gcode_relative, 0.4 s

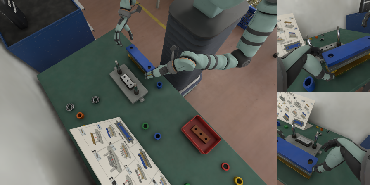R 445 -132 952, 4 48 -87, 100 1 5, 59, tips 13 3 105, 20 75 106, 6 75 105. L 436 75 891, 6 -57 -82, -100 2 -9, 60, tips 13 -3 104, 20 -75 105, 5 -75 106. Base. Camera 695 349 1560, -19 -31 -93, -79 61 -5

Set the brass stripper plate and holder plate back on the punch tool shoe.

T1 G91 G1 X-10.6 Y-14.9 Z-78.3 A4.3 B-0.6 C0.1 S58.9
T2 G91 G1 X0.6 Y-2.7 Z-29.9 A0.0 B0.0 C0.0 S60.1
